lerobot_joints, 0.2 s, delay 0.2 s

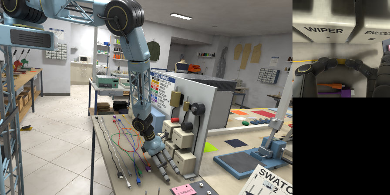R joints 46 89 18 88 4 -21 39, 692 -326 16, 47 -11 -88, -6 -99 9, 19, tips 0 -22 157, 30 123 159, 0 20 160, -30 125 157. Torso joints 948. Base. Camera 230 -982 565, 43 87 -24, 90 -41 11
{"j1.pos": 45.9, "j2.pos": 89.1, "j3.pos": 18.0, "j4.pos": 88.2, "j5.pos": 4.2, "j6.pos": -21.0, "j7.pos": 38.5, "grip.pos": 13, "thumb_x.pos": 0.0, "thumb_y.pos": -22.2, "thumb_z.pos": 157.3, "index_x.pos": 30.3, "index_y.pos": 122.7, "index_z.pos": 158.8, "middle_x.pos": 0.0, "middle_y.pos": 20.3, "middle_z.pos": 160.0, "ring_x.pos": -30.3, "ring_y.pos": 124.8, "ring_z.pos": 157.0, "t1.pos": 948.4, "forward.pos": 0.0, "left.pos": 0.0, "turn_left.pos": 0.0}

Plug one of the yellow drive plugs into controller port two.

{"j1.pos": 44.2, "j2.pos": 88.1, "j3.pos": 16.8, "j4.pos": 89.4, "j5.pos": 5.9, "j6.pos": -22.3, "j7.pos": 38.5, "grip.pos": 3, "thumb_x.pos": 0.0, "thumb_y.pos": -20.6, "thumb_z.pos": 156.2, "index_x.pos": 30.3, "index_y.pos": 116.6, "index_z.pos": 163.9, "middle_x.pos": 0.0, "middle_y.pos": 11.8, "middle_z.pos": 156.9, "ring_x.pos": -30.3, "ring_y.pos": 116.5, "ring_z.pos": 163.2, "t1.pos": 948.2, "forward.pos": 0.0, "left.pos": 0.0, "turn_left.pos": 0.0}
